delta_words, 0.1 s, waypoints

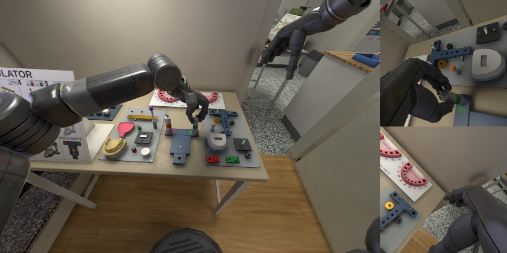R 264 143 396, 0 100 0, -20 0 98, 96, tips 15 -12 123, 21 106 124, 4 106 125, -13 107 122, -28 104 102. L 35 333 358, -1 100 0, -85 0 -53, 14, tips 16 -32 124, 24 -60 125, 6 -61 125, -10 -41 58, -22 -41 53. Base. Camera 1250, 3 72 69, 100 -4 0

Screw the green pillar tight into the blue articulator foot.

R right 0 tipaway 0 L left 1 away 1 tipnear 1 cw 35 close 13t498489497i499509497m500506498r500499498l500499498 B500500500
